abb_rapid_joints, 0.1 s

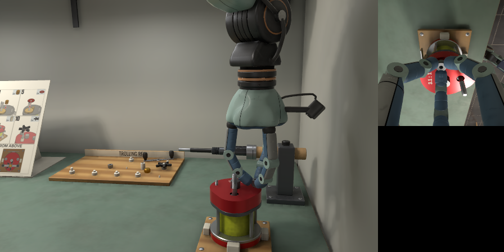R joints 26 30 95 6 46 164, 458 -231 118, 1 0 -100, -97 23 -1, 10, tips 0 -13 146, 12 6 146, -10 6 146. Torso joints 247. Base. Camera -31 -373 309, 86 47 -20, 47 -88 -3
MoveAbsJ [26.1,30.3,94.9,5.8,46.3,163.8], vmax, fine, tool0;
g_MoveTo 9.6;
Set_thumb [0.0,-13.0,146.0];
Set_index [12.1,6.3,145.9];
Set_middle [-10.2,6.0,146.2];
Set_torso [247.4];
Set_base [0.0,0.0,0.0];

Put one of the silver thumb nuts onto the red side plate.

MoveAbsJ [26.2,29.7,94.6,5.8,47.3,152.3], vmax, fine, tool0;
g_MoveTo 5.0;
Set_thumb [0.0,-13.0,145.0];
Set_index [12.1,6.3,144.9];
Set_middle [-9.2,6.0,146.2];
Set_base [0.0,-0.1,0.0];
